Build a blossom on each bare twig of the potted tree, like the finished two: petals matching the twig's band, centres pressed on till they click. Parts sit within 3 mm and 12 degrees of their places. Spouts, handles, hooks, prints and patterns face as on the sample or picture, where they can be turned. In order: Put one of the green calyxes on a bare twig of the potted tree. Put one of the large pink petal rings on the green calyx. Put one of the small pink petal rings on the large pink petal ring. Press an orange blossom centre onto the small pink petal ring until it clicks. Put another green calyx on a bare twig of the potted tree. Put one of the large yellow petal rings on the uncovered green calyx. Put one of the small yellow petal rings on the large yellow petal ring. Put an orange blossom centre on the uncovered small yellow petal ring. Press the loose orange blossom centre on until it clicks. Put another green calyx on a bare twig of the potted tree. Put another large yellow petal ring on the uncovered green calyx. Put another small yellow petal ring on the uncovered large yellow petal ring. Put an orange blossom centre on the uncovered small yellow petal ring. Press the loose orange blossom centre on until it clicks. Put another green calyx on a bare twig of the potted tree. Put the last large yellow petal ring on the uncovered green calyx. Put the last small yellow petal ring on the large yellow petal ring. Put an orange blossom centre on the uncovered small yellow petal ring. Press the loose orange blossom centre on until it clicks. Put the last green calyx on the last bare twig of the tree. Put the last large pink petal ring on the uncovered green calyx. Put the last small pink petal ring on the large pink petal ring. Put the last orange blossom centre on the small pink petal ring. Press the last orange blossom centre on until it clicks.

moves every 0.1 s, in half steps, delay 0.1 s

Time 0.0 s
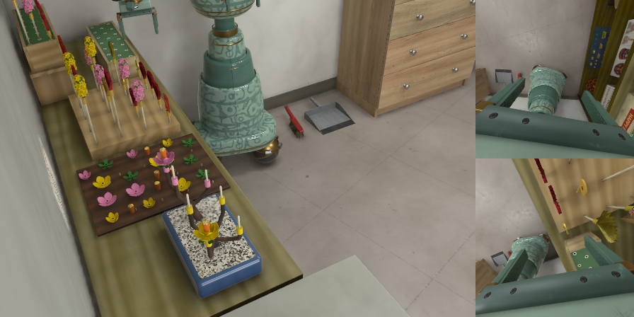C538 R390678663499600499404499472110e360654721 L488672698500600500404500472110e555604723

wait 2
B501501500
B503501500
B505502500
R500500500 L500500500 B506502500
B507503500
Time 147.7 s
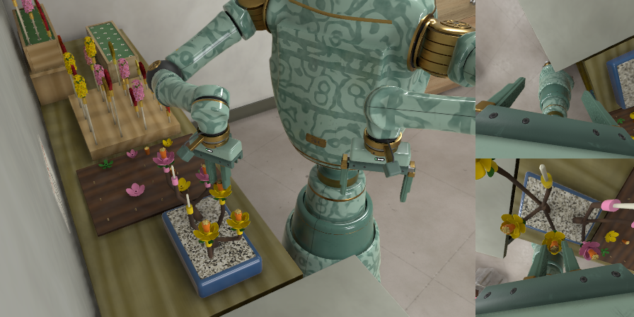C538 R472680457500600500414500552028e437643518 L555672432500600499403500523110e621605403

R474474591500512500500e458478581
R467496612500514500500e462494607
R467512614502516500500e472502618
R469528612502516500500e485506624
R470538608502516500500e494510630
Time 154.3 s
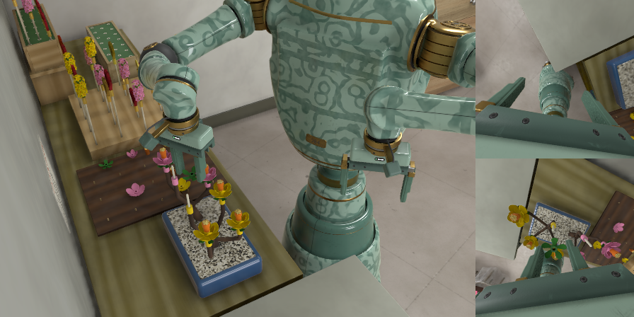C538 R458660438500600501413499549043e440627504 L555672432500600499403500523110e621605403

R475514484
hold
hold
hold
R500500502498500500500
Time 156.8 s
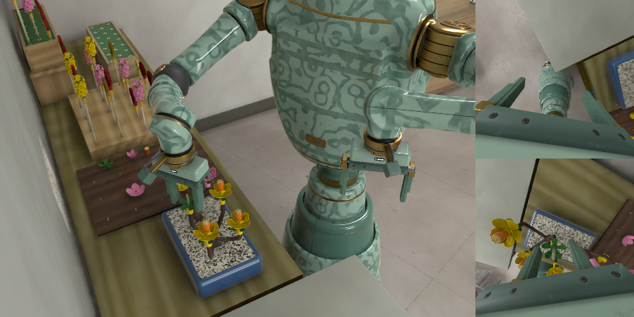C538 R455677436500600500411500546052e444640505 L555672432500600499403500523110e621605403

hold
hold
R500472500500502500508
R500440502500504500500
R500412514500514500500
R503406532500526500500
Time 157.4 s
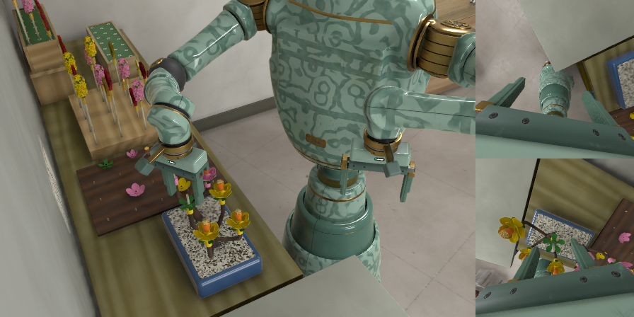C538 R455670436500600500413500549060e443636505 L555672432500600499403500523110e621605403

R502428566500532500500
R501460597502532500500e447462575
R499494613502532498500
R497516614502534498500
R497534612502534498500
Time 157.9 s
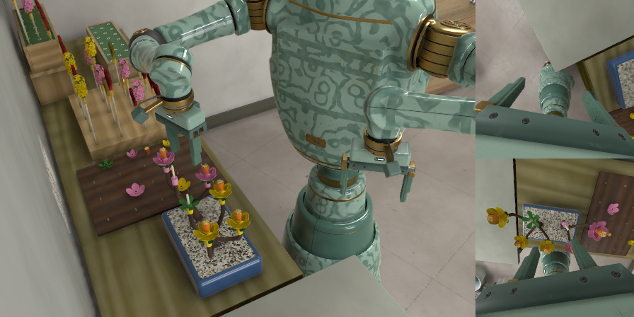C538 R455658457499600499429500571060e431623519 L555672432500600500403500523110e621605403

R497544610502534500500e475520603
R494552606502532500500
R490558603502532498500
R485564599502534498500
R484568595502534500500
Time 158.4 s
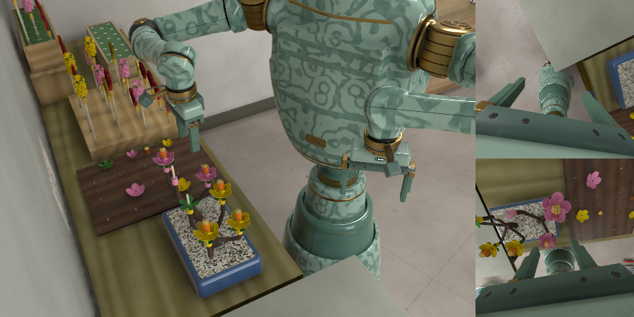C538 R453671484500600499453501588060e424627546 L555672432500600500403500523110e621605403

R479570588502532500500
R474574581502532500500
R464582570500532500500
R459586559500532500500
R450590540500534500500
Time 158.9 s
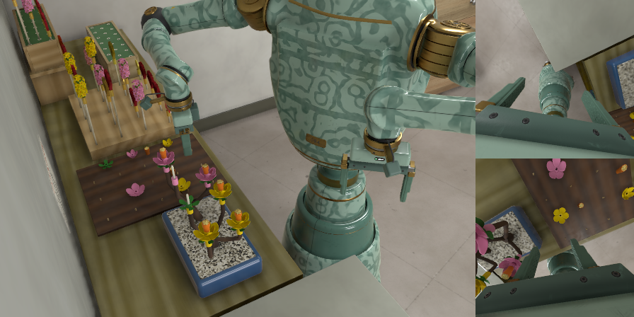C538 R446691505500600500481500598060e428630573 L555672432500600500403500523110e621605403

R448590520500532500500
R465594507500522500500
R488592500500514500500
R500578498
R502558500
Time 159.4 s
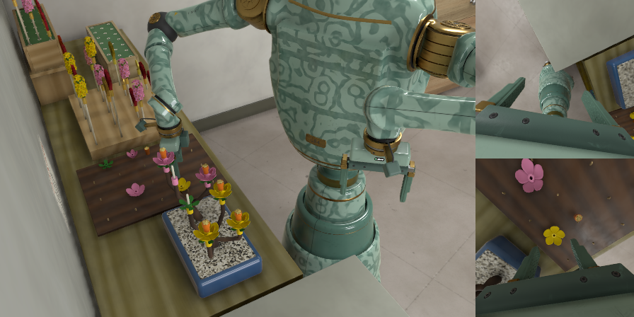C538 R437715509500600500502500600060e431635577 L555672432500600499403500523110e621605403

R502530500
R502510500
hold
hold
R502518500
R500536500
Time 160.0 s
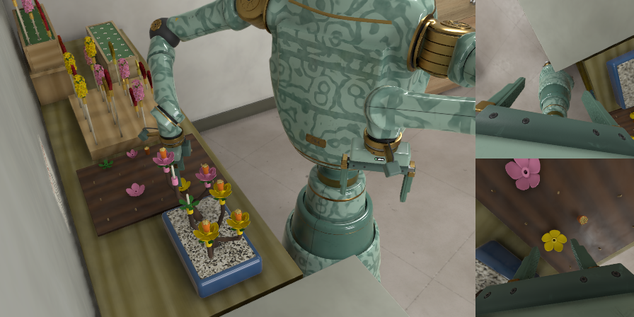C538 R437721509500600500502500600060e432639576 L555672432500600499403500523110e621605403

R500540500
R500530500
R502516500
hold
hold
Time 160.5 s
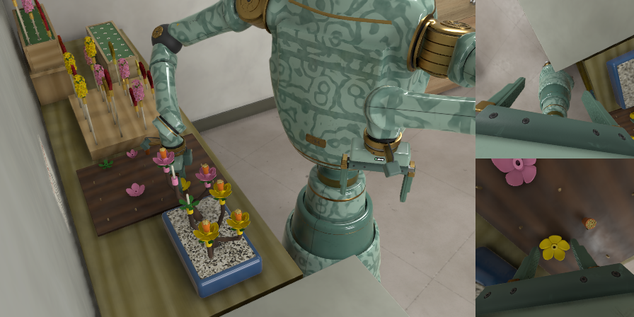C538 R437728509500600500502500600060e433643574 L555672432500600499403500523110e621605403

R500500502500500500497
hold
R500500500500500500497
R500498500
R500498500500500500497
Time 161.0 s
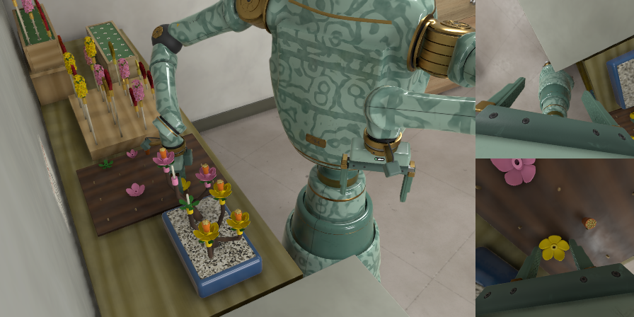C538 R437729509500600500502500600054e433643574 L555672432500600499403500523110e621605403

hold
R500500500500500502497
hold
hold
hold
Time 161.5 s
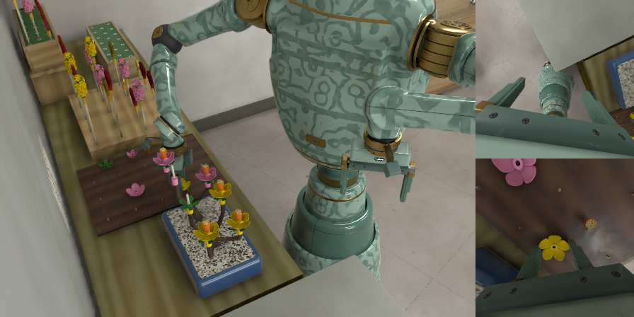C538 R437728509499600500502500600052e433643574 L555672432500600499403500523110e621605403

R500472500
R500442500
R498414500
R502398502500498498500
R512390500500492498500
R524394496500488500500
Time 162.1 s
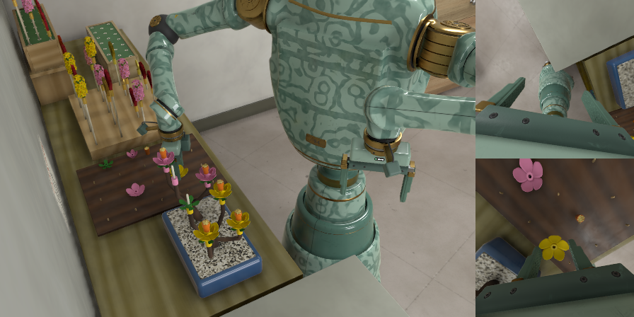C538 R437713509499600500501500600052e431636577 L555672432500600499403500523110e621605403

R538400484500486500500
R544404471502486500500
R548410454502486500500
R546418442502486500500
R544424430500486498500
